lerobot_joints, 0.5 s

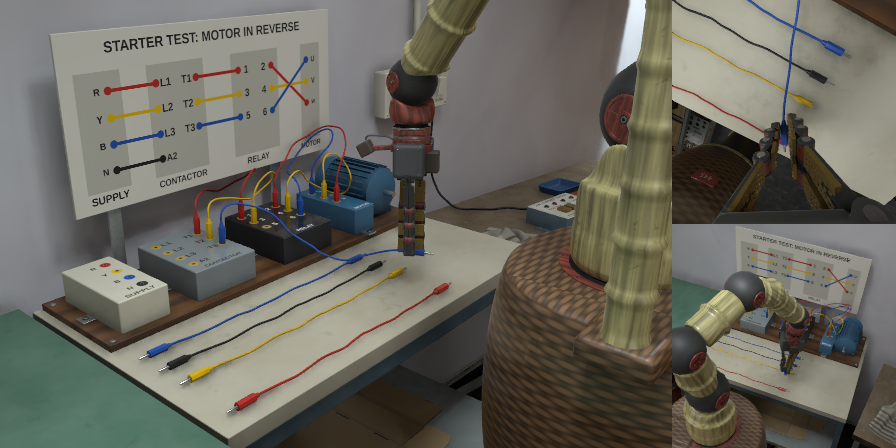R joints 17 -15 83 72 5 46 131, 450 -107 79, -8 8 -99, 48 -87 -11, 11. Torso joints 305. Base. Camera -239 847 561, 63 -69 -35, -74 -67 -1
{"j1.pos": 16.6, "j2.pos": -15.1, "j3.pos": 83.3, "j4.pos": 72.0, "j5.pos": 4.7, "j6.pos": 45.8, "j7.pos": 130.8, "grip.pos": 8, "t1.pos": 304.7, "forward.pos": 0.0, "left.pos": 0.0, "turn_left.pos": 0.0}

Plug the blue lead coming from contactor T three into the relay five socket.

{"j1.pos": 29.1, "j2.pos": -8.5, "j3.pos": 80.6, "j4.pos": 66.4, "j5.pos": 41.1, "j6.pos": 58.0, "j7.pos": 110.3, "grip.pos": 0, "t1.pos": 304.8, "forward.pos": 0.0, "left.pos": 0.0, "turn_left.pos": 0.0}
